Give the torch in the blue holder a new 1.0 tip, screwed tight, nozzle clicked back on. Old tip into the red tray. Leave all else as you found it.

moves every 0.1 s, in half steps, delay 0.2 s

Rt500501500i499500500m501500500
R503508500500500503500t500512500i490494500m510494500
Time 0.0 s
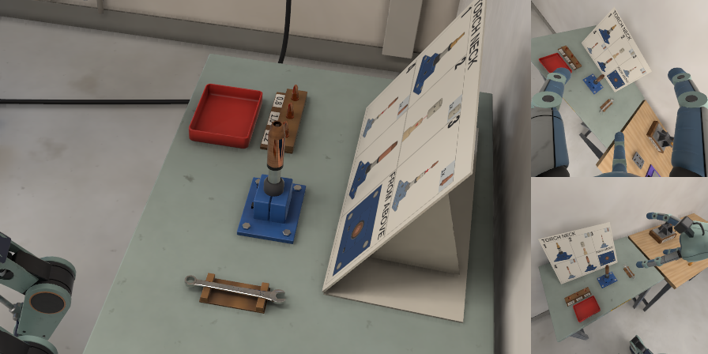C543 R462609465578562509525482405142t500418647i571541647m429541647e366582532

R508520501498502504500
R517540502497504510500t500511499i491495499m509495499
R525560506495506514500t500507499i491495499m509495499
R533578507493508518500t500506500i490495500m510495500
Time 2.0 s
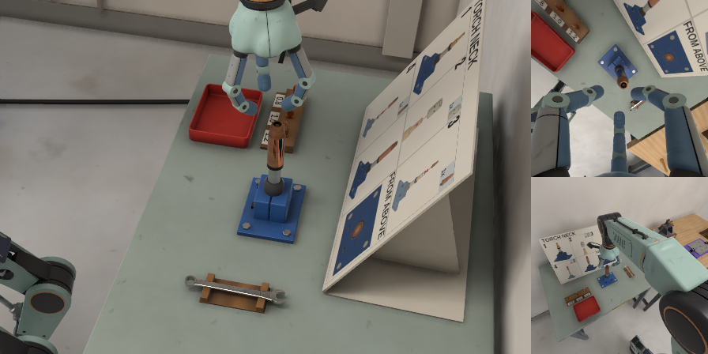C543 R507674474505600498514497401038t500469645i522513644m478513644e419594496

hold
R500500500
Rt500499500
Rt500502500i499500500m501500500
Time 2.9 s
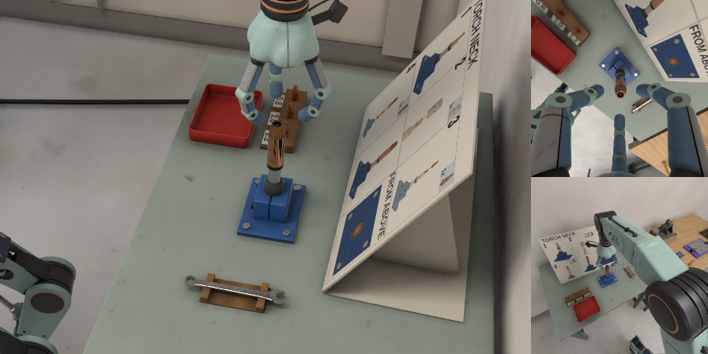C543 R510677474500600500513500401052t500467647i530517647m470517647e427600494

R499558498t500504499i495498499m505498499
R499548498t500510497i488494496m512494496
R500534500t500500499i499499500m501499500
R500518500t500497501
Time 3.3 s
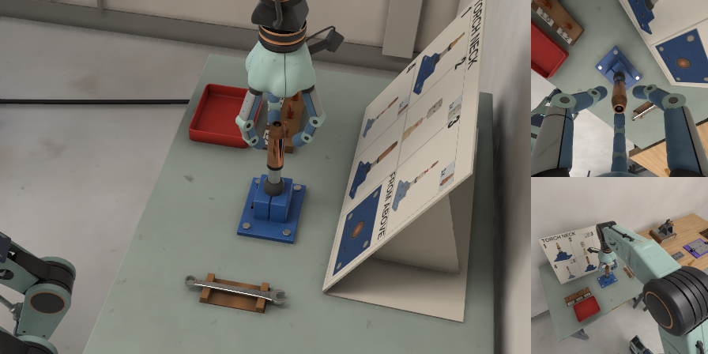C543 R510689473500600500513500401042t500472647i526515646m474515646e429602493

hold
hold
R500500500t500501500i500500501m500500501
Rt500512500i490495500m510495500
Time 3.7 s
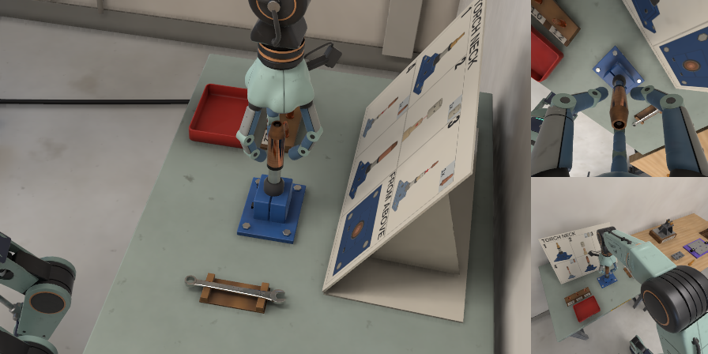C543 R510694473500600500513500401039t500472647i524514646m476514646e430603493

Ri490494500m510494500
Rt500512500i489494500m511494500
Rt500504498i495497498m505497498
Rt500513493i484491490m516491490
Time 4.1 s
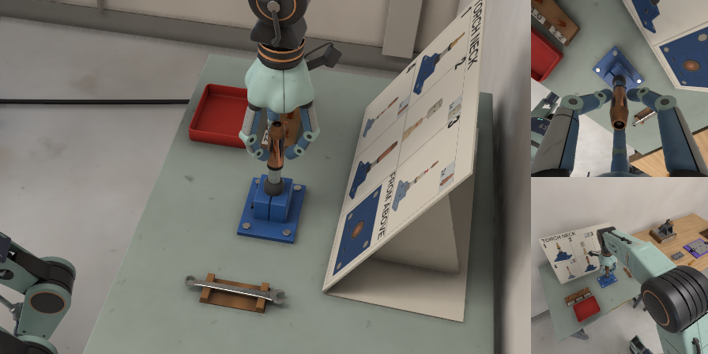C543 R510694473500600500513500401022t500481647i517510647m483510647e430603493

Rt500523485i472484478m527484478
Rt500527483i468481474m532481474
R500496500m531482475
R500494500
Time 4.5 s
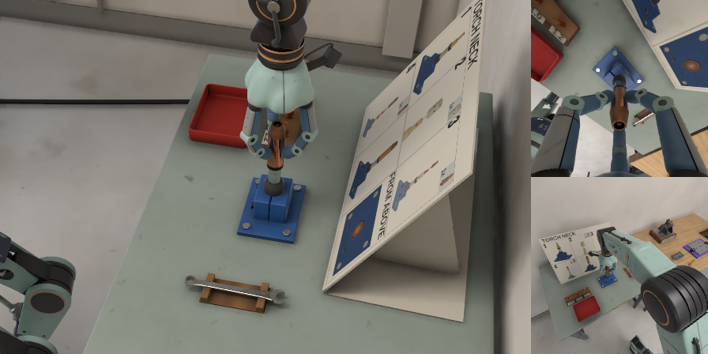C543 R510694473500600500513500401017t500483646i514509645m486508645e430603493

R500492500
hold
R500490500
R500488500
R500486500
R500484500i470480474
R500482500
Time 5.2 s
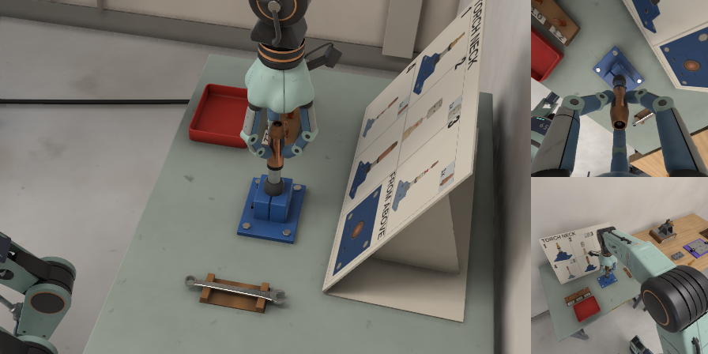C543 R510694473500600500513500401017t500483646i514509646m486508645e429603493

R500476500
R498472501
R498466501
R500460500
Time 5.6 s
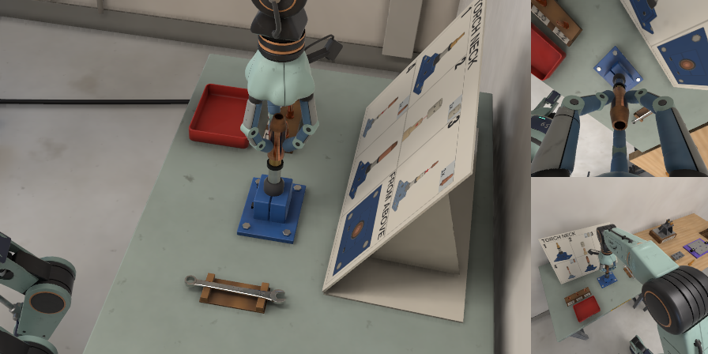C543 R510690473501600500513500401017t500483646i514509645m486508645e429602493

R499450498
R497444500
R498450501
R500464500
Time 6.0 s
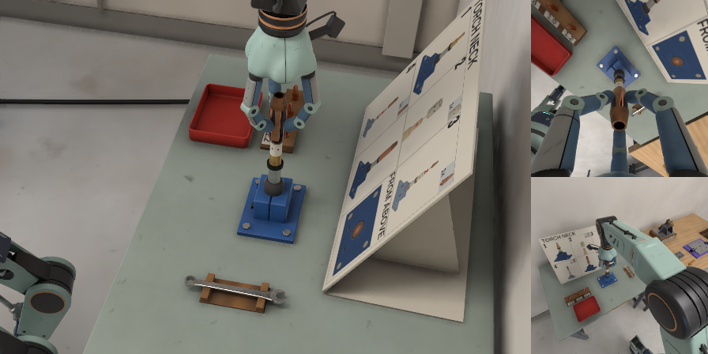C543 R510680473501600500513500401017t500483646i514509645m486508645e427601494

R502480499i470479475
R500494500
hold
hold
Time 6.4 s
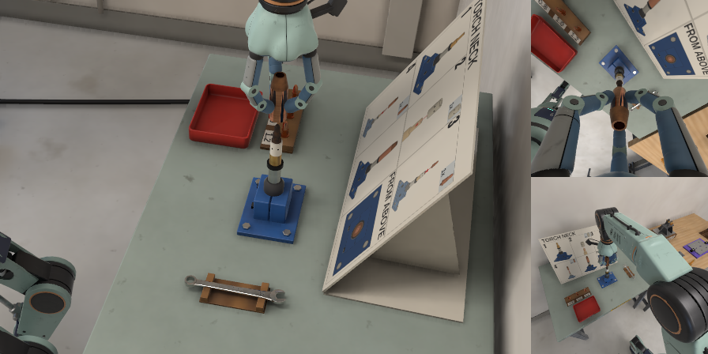C543 R510674473501600500513500401017t500483646i514509645m486508645e426600494

R499498498
R490496493
R475494484
R453494468
R432498454498500501500
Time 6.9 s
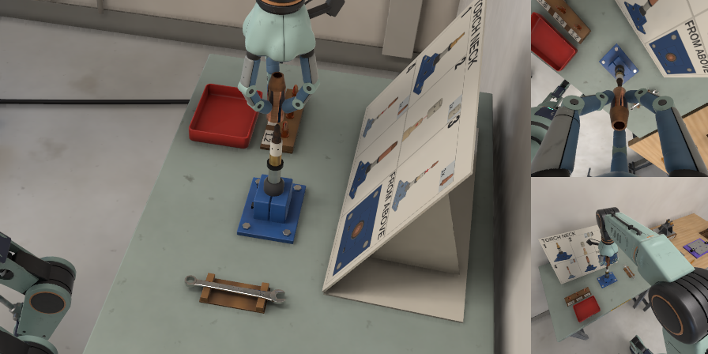C543 R508673472500600500513500401017t500483646i514509645m486508645e425599494

R423514449
R423532449
R433556456
R445576464
